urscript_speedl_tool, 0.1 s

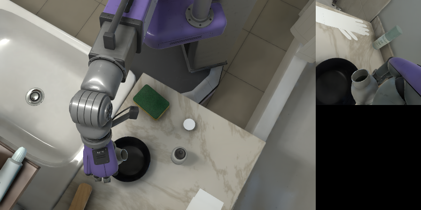R -135 805 67, -15 98 12, 16 15 -98, 36, tips 16 18 122, 21 68 123, 4 71 122, -13 68 119, -27 64 108. Camera 911, -1 97 25, 100 1 0

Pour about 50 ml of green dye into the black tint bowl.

speedl(in_tool([0.000, 0.000, 0.000, 0.00, 0.00, 0.00]), a=5)
rq_move(197)
set_thumb([0.000, 0.000, 0.000])
set_index([0.000, 0.000, 0.000])
set_middle([0.000, 0.000, 0.000])
set_ring([0.000, 0.000, 0.000])
set_little([0.000, 0.000, 0.000])
